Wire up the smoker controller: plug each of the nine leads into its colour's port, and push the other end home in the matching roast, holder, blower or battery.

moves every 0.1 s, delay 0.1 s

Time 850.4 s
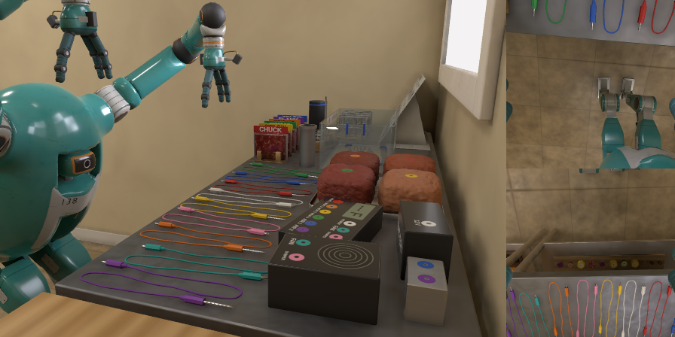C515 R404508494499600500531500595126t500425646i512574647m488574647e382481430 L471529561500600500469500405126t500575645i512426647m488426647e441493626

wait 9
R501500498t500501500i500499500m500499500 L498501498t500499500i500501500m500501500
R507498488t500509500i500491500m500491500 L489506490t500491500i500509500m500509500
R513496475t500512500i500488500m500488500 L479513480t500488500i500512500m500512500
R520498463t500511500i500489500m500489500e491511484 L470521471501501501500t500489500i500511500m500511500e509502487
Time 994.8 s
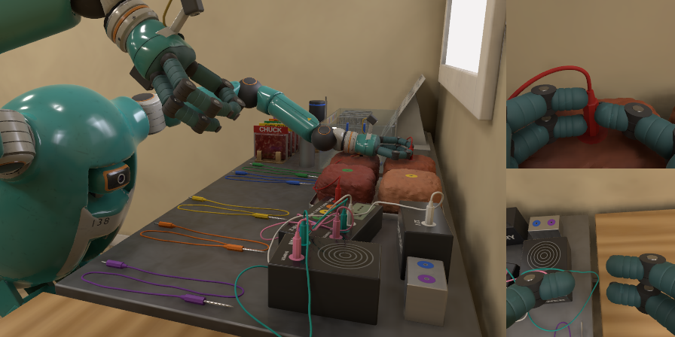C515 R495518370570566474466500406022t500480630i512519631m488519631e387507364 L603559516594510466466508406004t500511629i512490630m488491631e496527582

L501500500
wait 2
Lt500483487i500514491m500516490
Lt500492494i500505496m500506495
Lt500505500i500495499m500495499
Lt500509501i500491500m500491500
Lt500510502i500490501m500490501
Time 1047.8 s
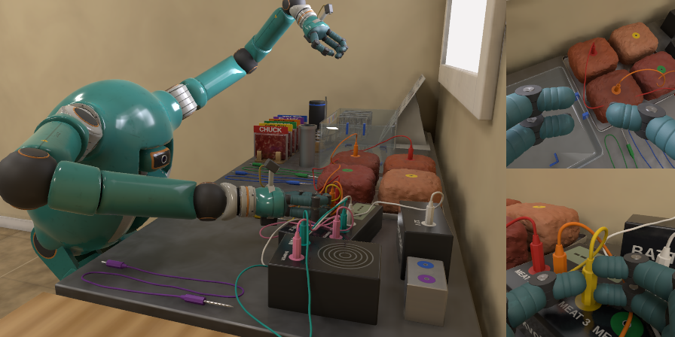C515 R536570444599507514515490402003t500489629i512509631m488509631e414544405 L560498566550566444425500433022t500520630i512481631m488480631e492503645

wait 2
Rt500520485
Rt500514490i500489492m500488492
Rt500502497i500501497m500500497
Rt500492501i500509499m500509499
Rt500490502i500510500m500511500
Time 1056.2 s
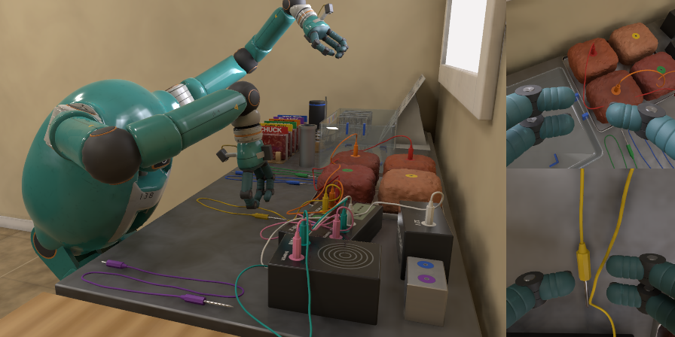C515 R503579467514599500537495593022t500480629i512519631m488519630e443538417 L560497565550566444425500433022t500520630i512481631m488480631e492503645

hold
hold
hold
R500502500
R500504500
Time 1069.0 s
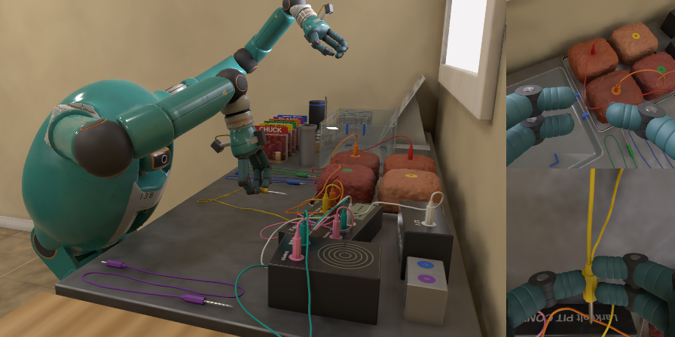C515 R503572467524597496537495593004t500488630i512509631m488510631e440534416 L561497565550566444425500433022t500520630i512481631m488480631e492503645

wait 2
R511493506499498499500
R522487512497495497500
R526485514493490494500
R526486512488485491500
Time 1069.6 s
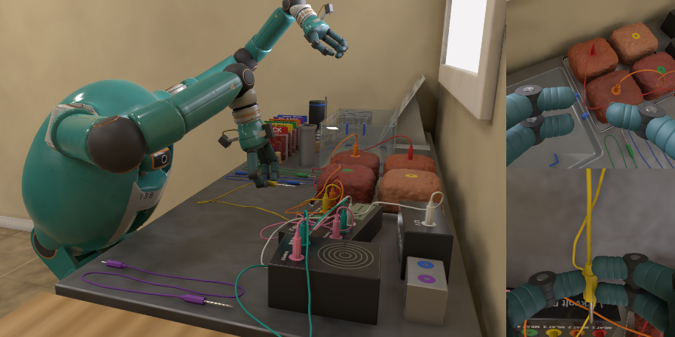C515 R509568470527596494532497595004t500488630i512509631m488510631e445534419 L561497565550566444425500433022t500520630i512481631m488480631e492503645

R524487510484483489500
R522488508482483488500
R520490507480484489500
R518492506478484490500
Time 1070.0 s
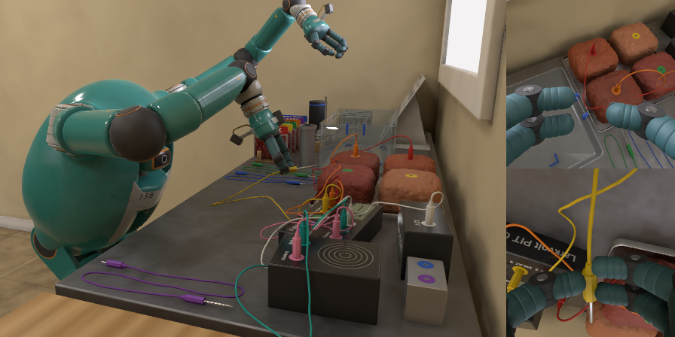C515 R519563474543589483510514598004t500488630i512509631m488510631e452530425 L561497565550566444425500433022t500520630i512481631m488480631e492503645

R517492505477485491500
R517492505476486492500e510489512
R516493504475487493500e509490511
R516494504475487494500e509491512
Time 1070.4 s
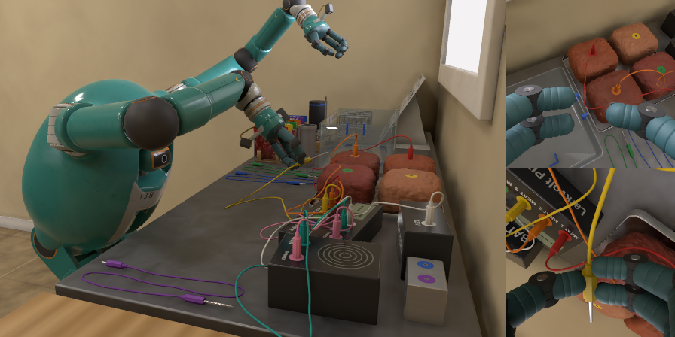C515 R528558476562570465491551585004t500488630i512509631m488510631e457526430 L560497565550566444425500433022t500520630i512481631m488480631e492502645

R516494504475488496500
R516494503474488497500
R516494503474489499500
R516494502474489500500
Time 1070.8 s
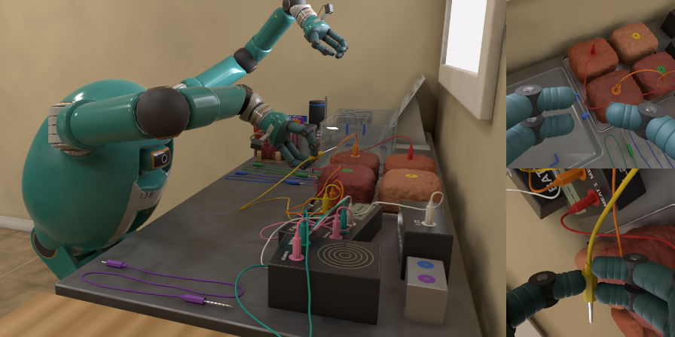C515 R535555477574550454480581556004t500488630i512509631m488510631e461523436 L561497565550566444425500433022t500520630i512481631m488480631e491502645

R516494502473489501500
R516494502473490501500
R516494502474490502500
R516494502474490504500
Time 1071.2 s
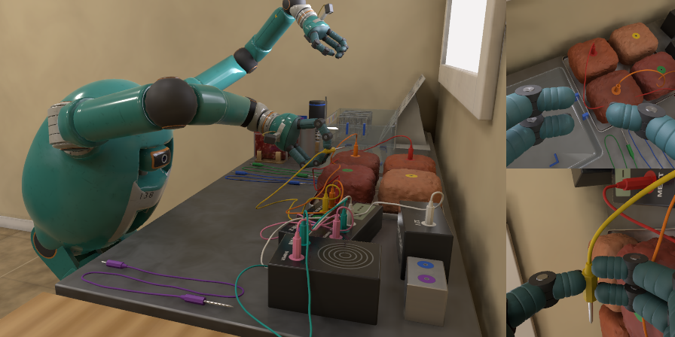C515 R542552478580533450474594520004t500488630i512508631m488510631e463519441 L561497565550566444425500433022t500520630i512481631m488480631e491502645

R517493501473491505500e502485510
R518493501474490506500
R518493501475490508500
R519492500475490508500
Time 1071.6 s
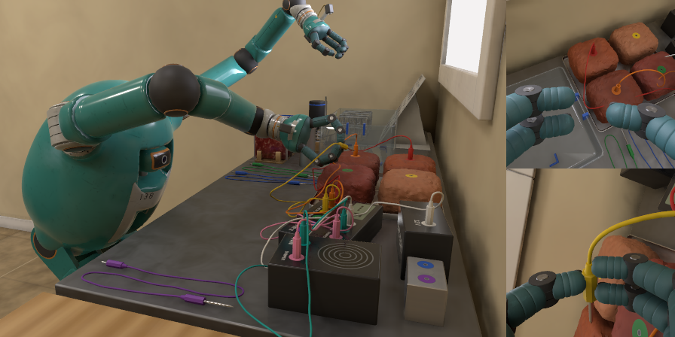C515 R551549479587518454467590472004t500488630i512508631m488510631e464514445 L561497565550566444425500433022t500520630i512481631m488480631e492503645

R519493500475489509500
R520492500475488510500
R521491500476487510500
R522492499477487510500
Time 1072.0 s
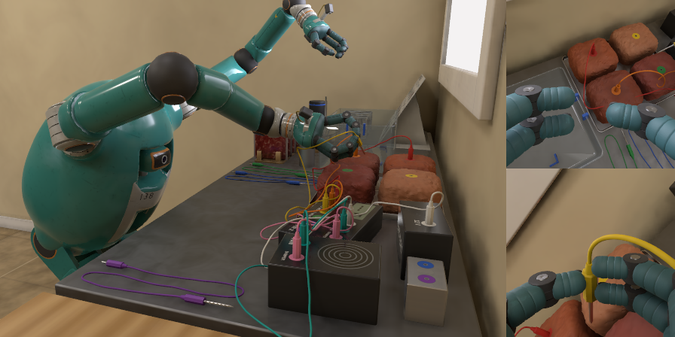C515 R560545479592514463464567435004t500488630i512508631m488510631e463508447 L561497565550566444425500433022t500520630i512481631m488480631e492503645

R524492498478486510500
R525491497478485510500e495485503
R527491497478485510500
R529492497479485509500
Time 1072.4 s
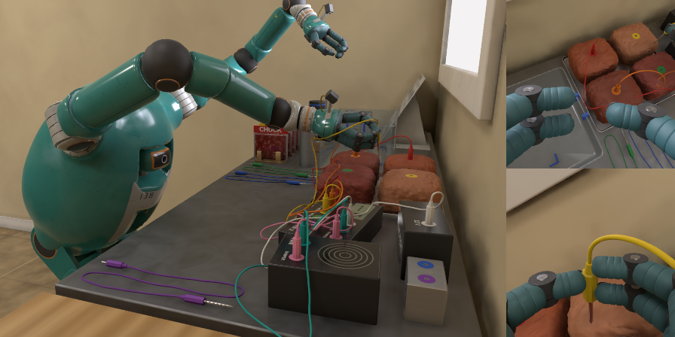C515 R569542479596517476471539412004t500488630i512508631m488510631e461503447 L561497565550566444425500433022t500520630i512481631m488480631e492502645

R531497495481486508500
R532500495482487506500
R528505496485490504500
R521509497489493502500
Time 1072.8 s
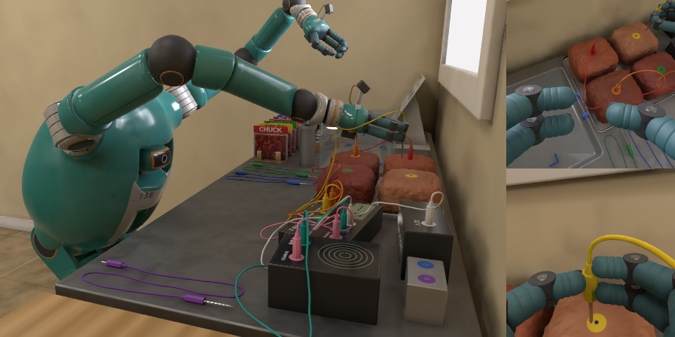C515 R583540477597523491488508401004t500488630i512508631m488510631e463501452 L561497565550566444425500433022t500520630i512481631m488480631e491502645

R511507498494496501500
R503503499498499500500
hold
hold
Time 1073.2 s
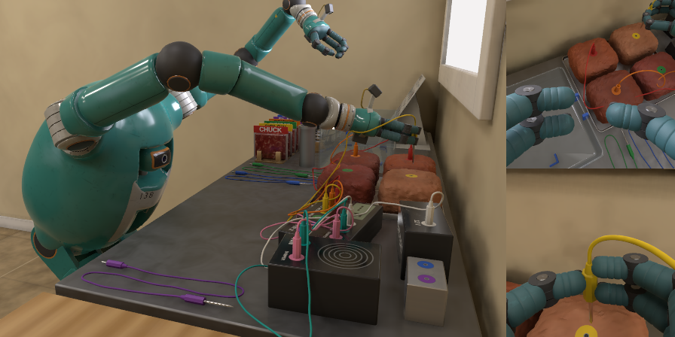C515 R589543476597524494495497400004t500488630i512508631m488510631e466503455 L561497565550566444425500433022t500520630i512481631m488480631e492502645

hold
hold
R501501500 Le502505497
R503510502500500502500
R504518504500500503500
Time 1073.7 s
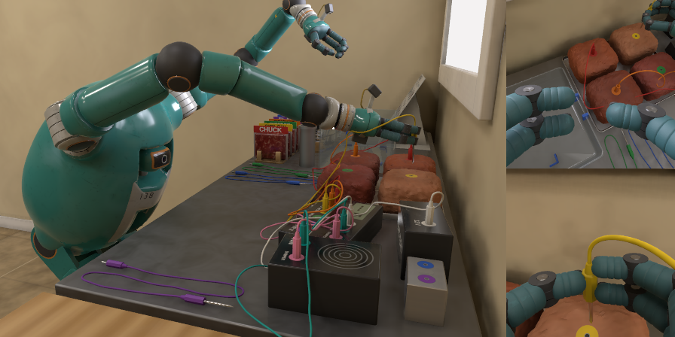C515 R589543477597524494495497400004t500488630i512508631m488510631e466504455 L561497565550566444425500433022t500520630i512481631m488480631e492503645

R503513504
R501511502
R500506500
R500507500
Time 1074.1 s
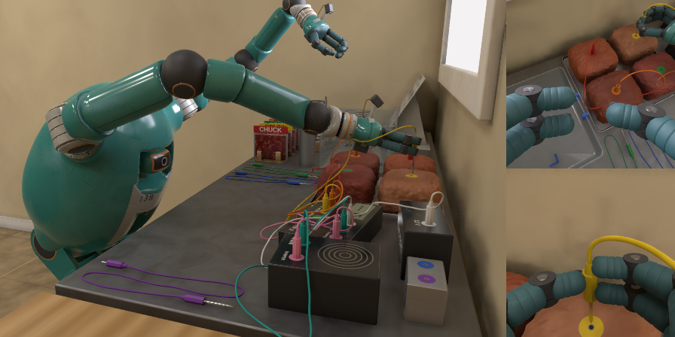C515 R590549478596527494495497400004t500488630i512508631m488510631e468507457 L560497565550566444425500433022t500520630i512481631m488480631e492504644

R500508500
R500507500
hold
hold
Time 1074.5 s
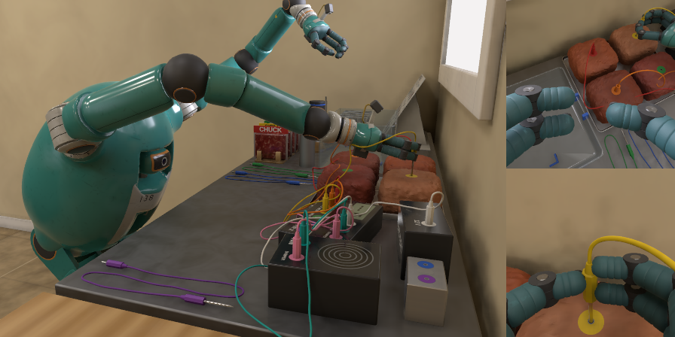C515 R590552478596527494495497400004t500488630i512509631m488510631e468509456 L560497565550566444425500433022t500520630i512481631m488480631e492504644

hold
R500505500
R500510500
R501513500
